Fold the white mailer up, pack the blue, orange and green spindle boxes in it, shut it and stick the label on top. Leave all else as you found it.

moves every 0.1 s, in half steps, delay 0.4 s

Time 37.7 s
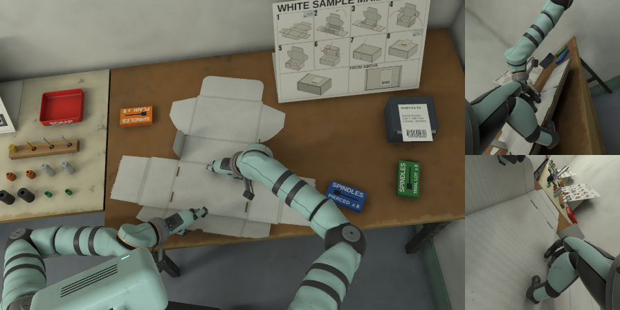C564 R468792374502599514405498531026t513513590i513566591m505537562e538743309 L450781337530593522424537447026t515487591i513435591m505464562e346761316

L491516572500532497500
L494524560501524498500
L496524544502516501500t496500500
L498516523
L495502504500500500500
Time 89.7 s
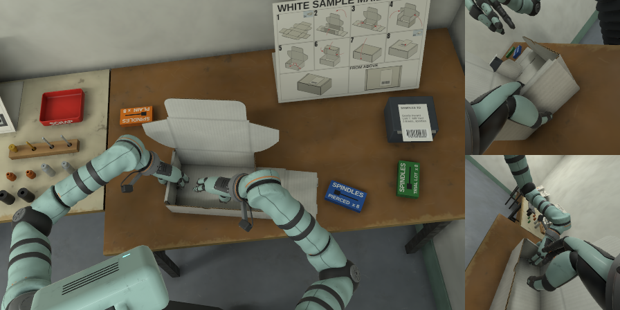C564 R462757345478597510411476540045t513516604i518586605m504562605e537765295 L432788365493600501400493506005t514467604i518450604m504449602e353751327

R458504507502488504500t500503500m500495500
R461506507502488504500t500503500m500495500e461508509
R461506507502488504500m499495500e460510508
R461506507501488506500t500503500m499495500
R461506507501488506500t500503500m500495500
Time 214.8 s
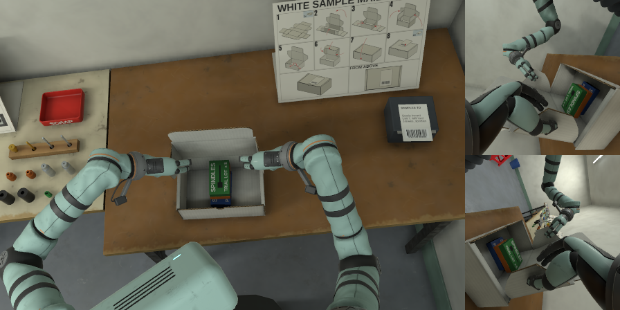C564 R490749363471587541404475487030t513517605i518558605m504559606e548761299 L443749361521588542402521506029t513483605i518441605m504441605e360736300

Rt500502500i500497500m500496500 Lt499498500i500503500m500504500
Rt500501500i500495500m500494500 L501498498499500502500t499500500i500505500m500505500
R500496497i500495500 L500496497497500500500t500501500i500505500m500506500
R500496497498500499500t500501500i500495500m500494500 Li500505500m500506500
R501496498i500495500m500494500 Li500505500m500506500
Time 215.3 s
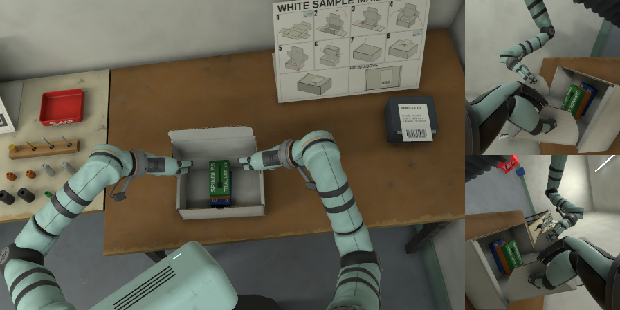C564 R490749362470587540405476482027t513520605i518558605m504559606e549760300 L443749361522588542402519511026t513480604i518441605m504441605e361735301

R501496498497500500500i500494500m500494500 L501496498498500499500i500505500m500506500
R500496497i500494500m500494500 L501496498497500500500i500505500m500506500
Ri500494500m500494500 Li500506500m500506500
R498494499498500499500i500494500m500495500 L501496498498500499500i500506500m500505500
Rt500508499i500498499m500499499 L501496498498500499500t500496499m500501499
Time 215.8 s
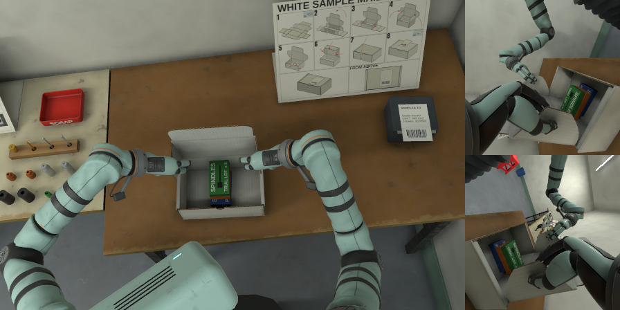C564 R490749362471587539405476483019t513518605i518550606m504549606e549759301 L443749361522589541402519510020t513483605i518449605m504450606e361734301

R500496497497500500500t501513497i500496497m500499498 L500496500t500491499i500502499m500501499
Rt501518495i499495496m500498497 L501496498497500500500t501487497i500504497m500502498
R500494497 Lt501484496i499506496m500503498
Rt500511497i500496499m500498499
Rt500508498i500495499 L500494497t500490497i500504499m500503499
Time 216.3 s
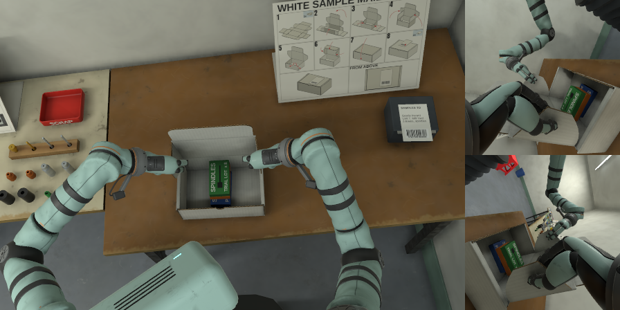C564 R490749363471588537404476483012t513518605i518543605m504543606e549759302 L443749361522590539402519510013t513483605i518456606m504457606e361734301

Rt500509498i500494498m500498500 Lt500491498
Ri499494498m500497500 Li500505498m500502500
Rt500511497i499494498 Lt500490498i499506498m500503500
R499498492500508503500i499493498 L502500494502494497500i499507497
R496502485506518509500t500512496m500497499e477532467 L503502485506484492500t501489497m500503499
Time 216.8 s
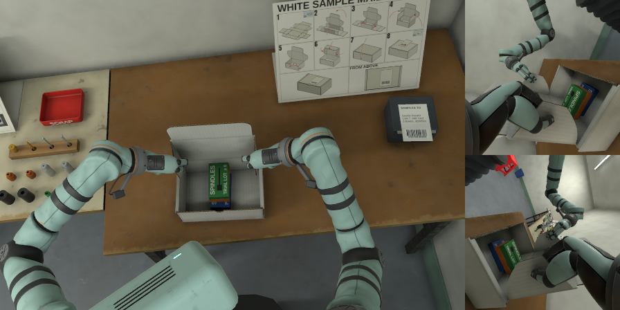C564 R490748362471589536404475483000t514528603i518540604m504541603e550759302 L443748361521590538402519510000t513473603i517460603m504460603e361733302

R494502481509522511500i500492497e468544452 L504504481510478490500t501488496i499508497m500504498
R492502480511524513500 L504504481510476490500
R493508478515516513500t501513496i499493497m501496498 L504508481515482493500
R497514476523506509500 L503514478524492497500
R502516477530498506500e494528437 L502518477529498501500
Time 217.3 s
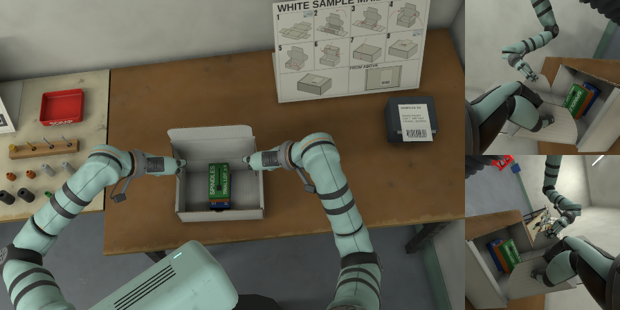C564 R489749361471587540404473489000t513528604i517539604m503540604e548762298 L443749360522589541403522504000t513473604i517461604m503462604e359735299

R503518478532494503500e515520442 L501518478529502504500
R504518481532494500500e518514447 L501518481530504506500
R503518482532492500500e510512448 L500518483530502506500
R503518485530492499500e506510450 L499518484530502506500
R503518485530492499500e512508455 L499518484530504506500
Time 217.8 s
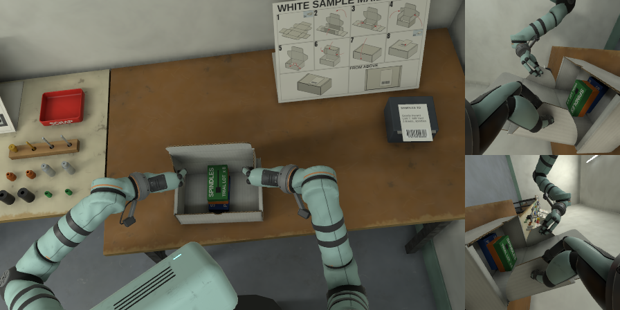C564 R488752356467573560407465492000t513527604i518538604m504540604e543773279 L443752355520577561404527497000t512473604i515462604m502462604e358747286

R503514490524494500500e514504466 L498514489524504505500
R501506496t502514496
R498500499503498500500 L501500498
hold
hold
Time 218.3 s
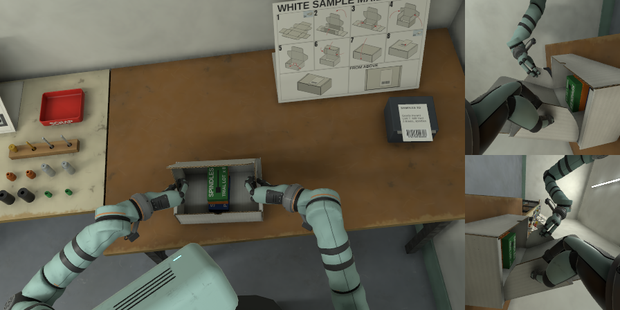C564 R489756352464555575407470478000t513527604i518538604m504540605e545775268 L443757352518560578402521506000t513473604i515462604m502462604e359754276

R500500497t502512497 L500500497t500488496m502504498
R499502494t501505499i499498499m500498499 L501502496
R499504494t500499500i500501500m500501500 L502504494
R500500493499500502500 L502502494
R504478481488500499500t500498500i500502501m500502500 L501500496
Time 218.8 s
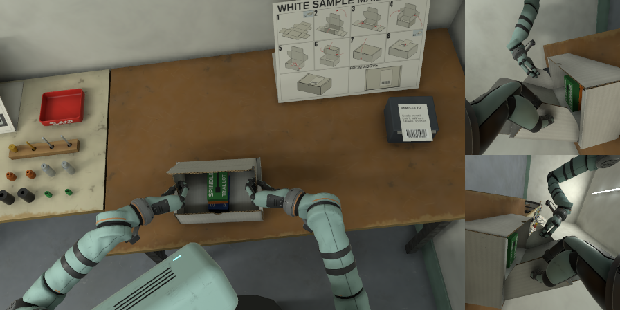C564 R489757352463552577407471475000t513527604i518538604m504540605e547775266 L443758351518556581402519508000t513473604i515462604m502462604e359755274

R506454470478500497500t500498500i500502501m500503500
R515450476472502495500t500497500i500505501m500505500
R525456489471506492500t500492500i500515501m500513500e551468556
R540462502470510491500t500490500i500519500m500514500e554460558
R551468512468514490500t500494500i500512499m500513501
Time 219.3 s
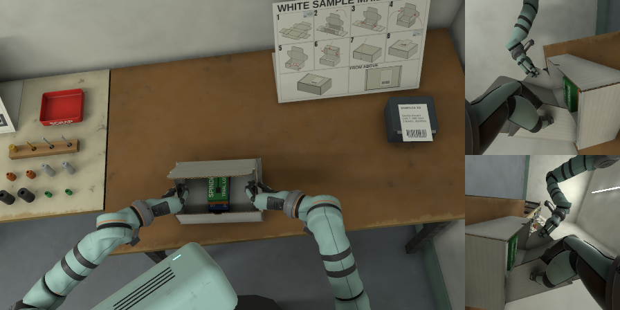C564 R489757349463555575407471476004t513524605i518540605m504541605e548775266 L443759350518556581402520508000t512473604i515462604m504462604e359755272

R554472517468516490500t500499500i500509499
R550470519469516492500t500502500m500504500 Lt502488497m500505497
R532460520476518503500t500503500
R512448518482524514500e511472533
R502444518485526521500e499484529
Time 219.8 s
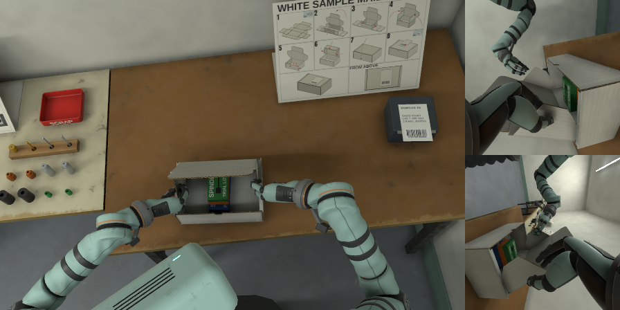C564 R498746347474576559404474492029t513515605i518557606m503557605e564764281 L443759350518556581402520508000t512473604i515462604m504462604e359755272

R499442519487528522500e497484528
R499442522488528524500e496482527
R496444519489528522500e495482528
R480450515490530520500e487484535 Lt503487496m499506496
R459456510490530517500e475486541
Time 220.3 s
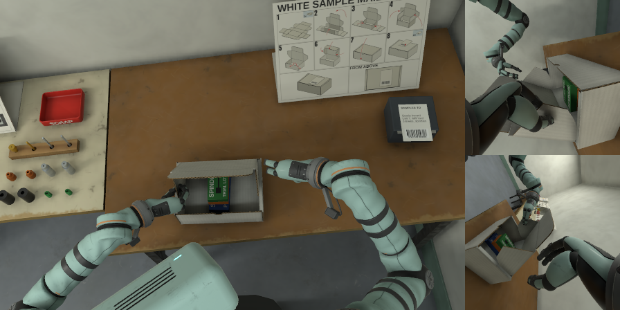C564 R506735352479587545407468517031t513517605i518561605m503561605e572753292 L443759350518556581402519508000t512473604i515462604m505462604e359755272

R445460505491532516500e465482549
R437462502492534514500e459478554 Lm500505497
R434464502492534514500e450474560
R434466500492534514500e442474557
R434480482498534513500e434486544 Lm498506496
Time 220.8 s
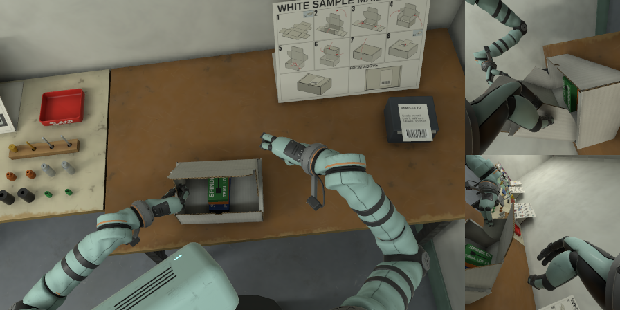C564 R501722357474587541423455546031t513518605i518561605m503561605e570747301 L443759350518556581402519508000t512473604i515462604m505462604e359755272

R432492464506534512500e424504532
R431498456508534513500e408514523
R431500456509534511500e394520515
R435508454512532511500
R441518448517530510500
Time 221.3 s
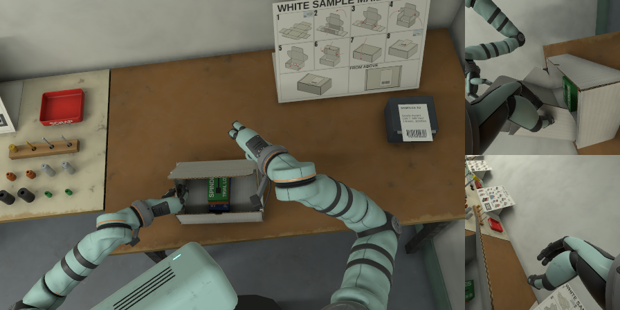C564 R483714357477587544449451570031t513518605i518561605m503561605e555741316 L443759350518556581402519508000t513473604i515463604m506462604e359755272

R449530444521528508500
R459536447524524507500
R480524466517514504500
R496508488
hold
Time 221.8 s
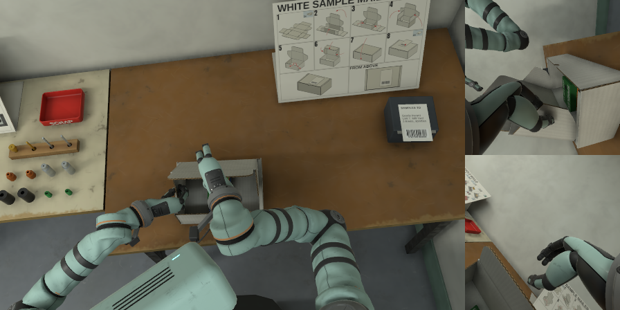C564 R464716345484579560478438576031t513518605i518561605m503561605e527748317 L443759350518556581402520508000t512474604i516463604m506462604e359755272

hold
R501496498
Lt504487496i501505498m498505497
R503504502
R505516511e524490512
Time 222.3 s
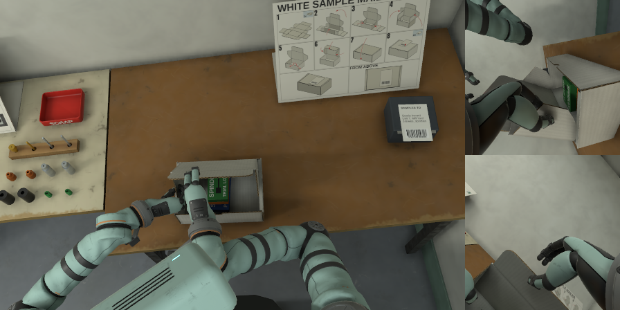C564 R459721338489570570489429570031t513518605i518561605m503561605e521752313 L443759350518556581402519508000t512474604i516463604m506462604e359755272

R504522518500502500500e530488514 Li500505498m501502499
R503524520e527490510
R504518512
hold
Lm501504498
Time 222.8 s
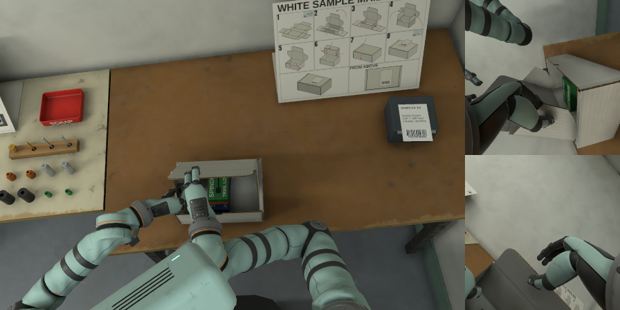C564 R459723340489571570489429570031t513518605i518561605m503561605e523751314 L443759350518556581402519508000t513473604i517462604m502462604e359755272

hold
hold
Lm500505497
hold
hold
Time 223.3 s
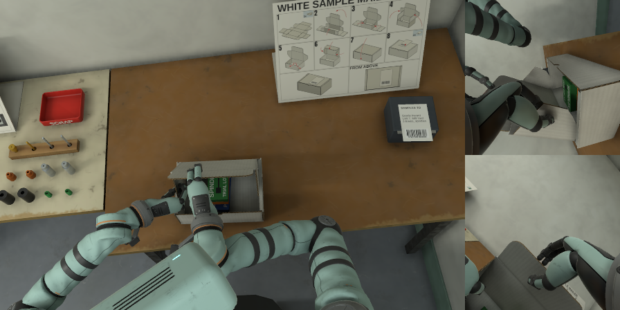C564 R459727343490571570490429570031t513518605i518561605m503561605e527750315 L443759350518556581402519508000t513473604i517462604m504461605e359755272

hold
Rt500506500i499495500m500495500 Lt502494499i500502499m500502499
Lt500499500i500499500m501500500
Rt500506500i500495500m500495500 Lt500501500m500499500
Rt500505500i500495500m500495500 Lt500501500i500498501m500498500
Rt500504500i500495500m500495500 Lt501501499i500496501m500497500
Rt500505500i500495500m500495500 Lt501501499i500494501m500496500
Rt500505500i500500499m500495500 Lt501507499i500485501m500487500
Rt500505500i500501500m500495500 Lt501513500i500480502m500486500
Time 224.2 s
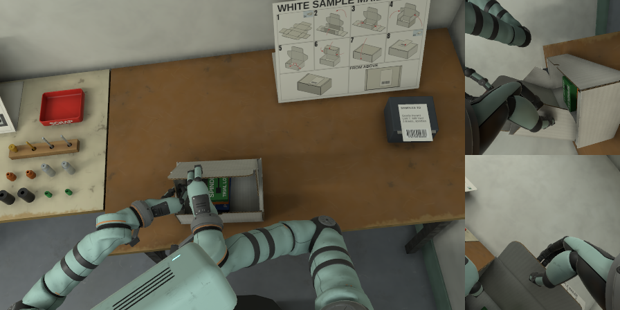C564 R459727343489571570490429570020t513523605i517556605m504556605e527750315 L443759350518556581402519508001t512475605i517462604m505461605e359755272

Rt500505500m500499500 Lt501519500i500479501m499478501
Rt500505500m500501500 Lt501520499i501478499m499479501
Rt500506500 Lt500509500i501485499
Rt501508496i500494498m500495498 Lt499500500
Rt502519490i499485495m500490496 Lt500495501m500497500
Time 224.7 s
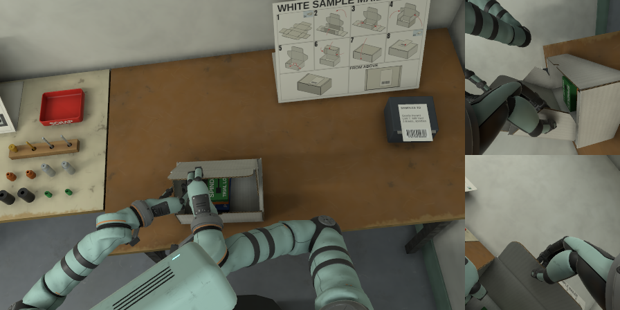C564 R459727343489571570490429570008t513531605i518553605m503549606e527750315 L443759350518556581402520508027t513486604i517446606m505447604e359755272

Rt504528482i499479491m501487494 Lt500495500
Rt504529480i499480490m501487493
Rt504529481i500480490
Rm500487493 L500484490496502499500
L493464478487506498500
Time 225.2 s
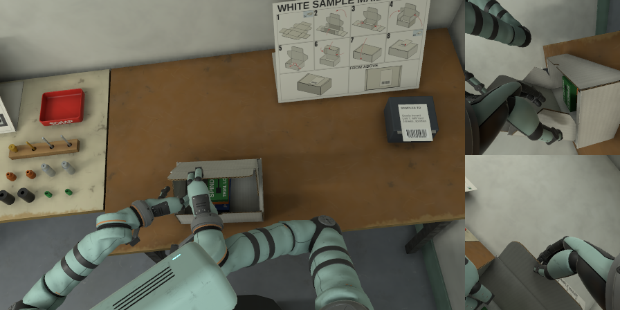C564 R459727343489571570490429570000t514538603i517550604m503548605e527750315 L443759350518556581402520508056t513497604i518429605m504429605e359755272

L484454474480506498500e465450522
L478452479474504499500e461440524
L468456490471502499500e458428524
L452464505467496501500e459422520
L444468517464492502500
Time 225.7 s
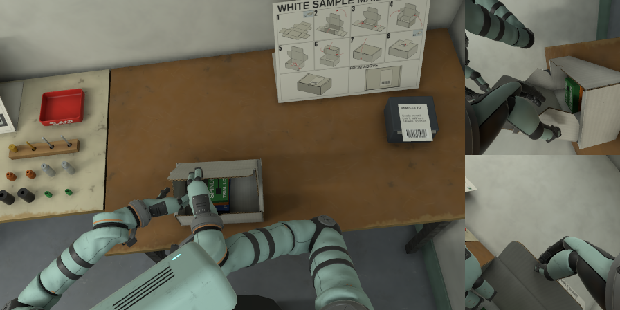C564 R459727343489571570489429570000t514539602i516549604m504548605e527750315 L442755348520560578403521509053t513494604i518428605m504428605e356751274

L442470520464490502500
L457478526467494506500
L483490537466500510500
L502500546466504510500
L507502549466504510500
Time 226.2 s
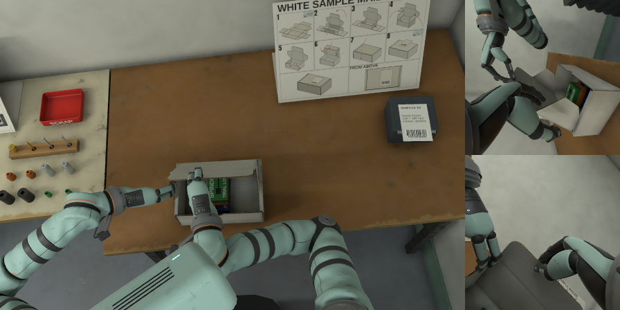C564 R459727343489571570489429570000t513539602i516549604m504548605e528750315 L431746347519579558403523501053t513494604i518428605m504428605e345732279

Rt504527482m500486493 L505502548466504513500
L506502546466504513500
R504498498 L512504545467504511500
L519508546471504509500
L540516543477500508500
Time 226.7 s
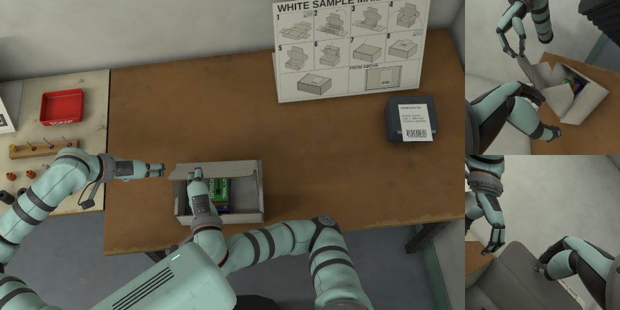C564 R459727343489571570489429570000t513539602i516549604m504548605e527750315 L425745357512595528401515494053t513494604i518428605m504428605e348721294

L568526539483496507500
L588534535488496506500
L593536534491496506500
Rt503527483 L593538534489496505500
L590538535489494505500
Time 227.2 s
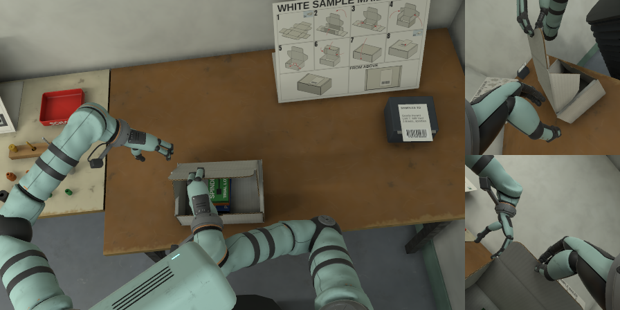C564 R459727343490571570489429570000t513539602i515549604m501547605e528750315 L429748369504600498400504495053t513494604i518428605m504428605e364716313

L569546524495496504500
L533560506500498503500
L509562491
L500552486
L500534486
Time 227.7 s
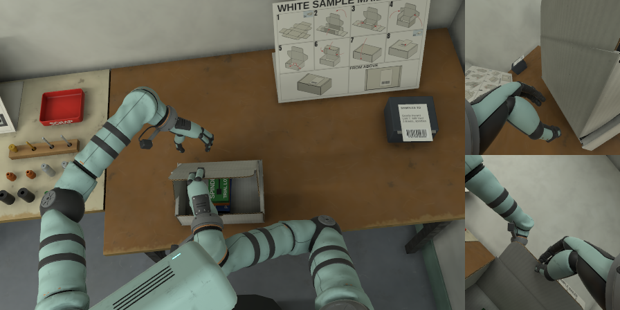C564 R459727343489571570489429570000t512539602i515549604m501547605e527750315 L453759379499599484400498492053t513494604i518428605m504428605e391718326

L501514491
Ri501479489
hold
L500496497
R501502491507500500500 L501496496
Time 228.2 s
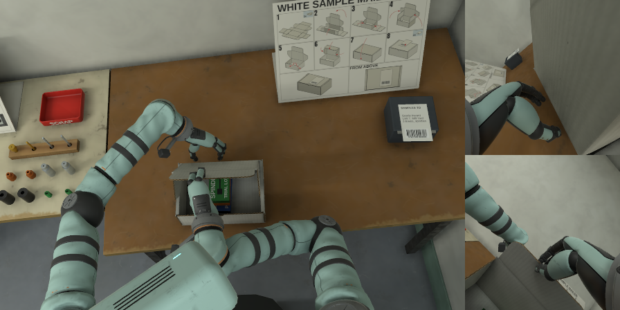C564 R459727343489571570489429570000t512539602i515549604m501547605e527750315 L457774378498599484400497491053t513494604i518428605m504428605e396726325

R503510478520500502500 L504498491
R505516472531500505500 L505498489
R506520470533500506500 L504496491
R505524472531500505500e521492505 L503496492
R503526475531500505500t502526484i499480490m504486492e515492506
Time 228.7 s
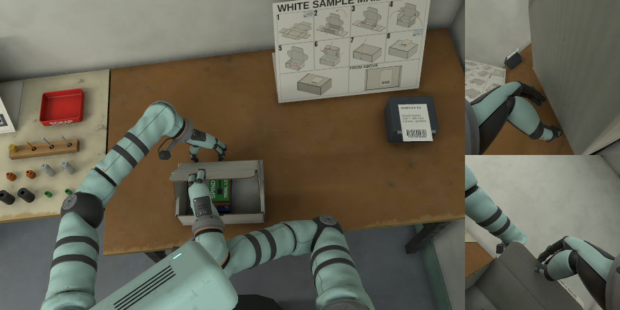C564 R459728342489567573490426567000t513539602i517549604m501547605e528750315 L457774378498599484400497491053t513494604i518428605m504428605e395726325

R501530478529500504500e510498500
R501536481525502503500e506506495
R501540481518500503500
R502542484513500502500
R501544491510500503500i500480489m504485491
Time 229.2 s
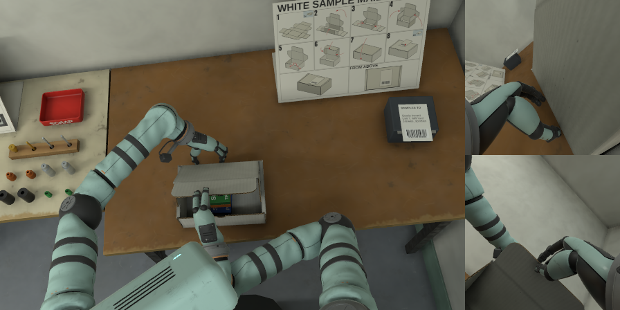C564 R460733334486541590494409541000t512539602i517549604m500547605e534749316 L458774377498599485400497491053t513494604i518428605m504428605e394726324

R498544499506500502500
R500546507
R501548513t505528481i500480490m500487494e506508492
R501540516e502502497 Lt506501501
Re503500500 Lt507501501
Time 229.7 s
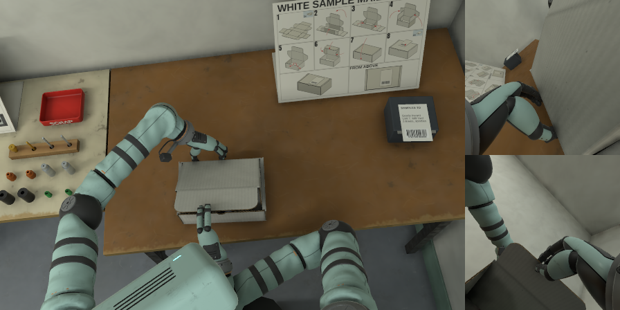C564 R460743329485526596496403525000t512540602i516549604m503548605e536752313 L458774377498599485401497491053t510493604i516428605m504428605e395726324

Rt506532479i499484492 Lt507501501i503501500
Lt508501501
Li503501501
R499506509t503523488i498489495m501490496 Li504501501
R500520514494502498500t500506498i499497499m500498499 L502496494498500499500t505500500i502502500m500501500
